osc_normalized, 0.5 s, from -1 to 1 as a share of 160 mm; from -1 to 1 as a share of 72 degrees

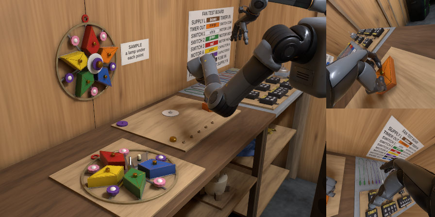R 605 53 343, 0 0 -100, 100 0 0, 96, tips 17 -13 122, 29 106 123, 6 107 125, -18 107 121. L 552 209 49, 0 0 -100, -23 97 0, 12, tips 17 -26 107, 26 -66 109, 6 -44 75, -13 -40 67. Base. Camera -774 895 586, 89 -28 -36, -30 -95 0

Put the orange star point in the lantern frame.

[0.000, 0.000, 0.000, 0.000, 0.000, 0.000, -1.00, 0.000, 0.000, 0.000, 0.000, 0.000, 0.000, 0.000, 0.000, 0.000, 0.000, 0.000, 0.000, 0.003, 0.002, -0.028, 0.003, 0.001, 0.003, 0.95, 0.000, -0.022, 0.000, -0.002, 0.052, 0.000, 0.000, 0.000, 0.000, 0.000, 0.000, 0.000, 0.000, 0.000, 0.000]
